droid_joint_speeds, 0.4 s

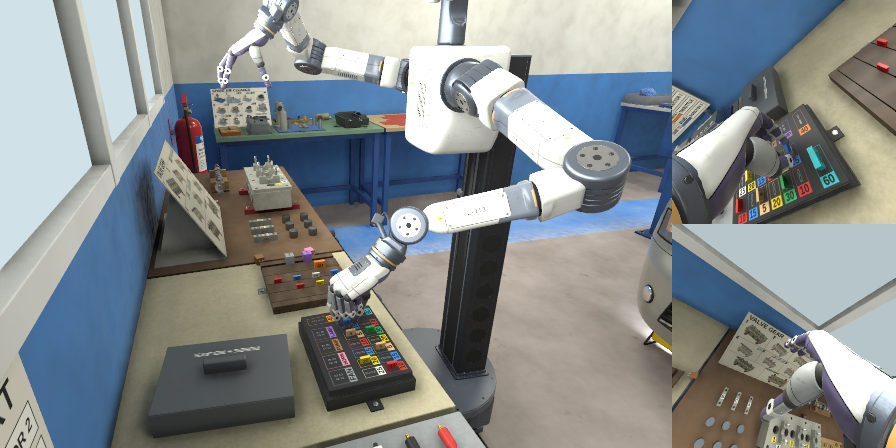R joints 99 24 -69 93 -115 99 -118, 595 -63 1261, 0 0 -100, 100 0 0, 96, tips 15 -12 123, 21 106 124, 4 106 125, -13 107 122, -28 104 102. L joints -33 68 8 111 37 -39 38, 431 469 860, 6 2 -100, -99 -11 -6, 5, tips 15 -33 123, 16 -61 125, 7 -45 63, -10 -42 57, -22 -41 51. Torso joints 764. Base. Camera 579 1133 1352, -17 -90 -39, -98 19 0

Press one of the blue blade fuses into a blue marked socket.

[0.00, -0.01, 0.00, -0.01, 0.00, 0.00, 0.00, 0.00, 0.000, 0.000, 0.000, 0.000, 0.000, 0.000, 0.000, 0.000, 0.000, 0.000, 0.000, 0.000, 0.000, 0.000, 0.000, 0.12, 0.08, -0.13, -0.05, 0.11, -0.05, -0.02, 1.00, 0.005, -0.022, -0.018, 0.008, 0.022, -0.019, 0.000, 0.000, -0.003, 0.000, -0.003, -0.002, 0.000, 0.000, 0.000, 0.000, 0.000, 0.000, 0.000]
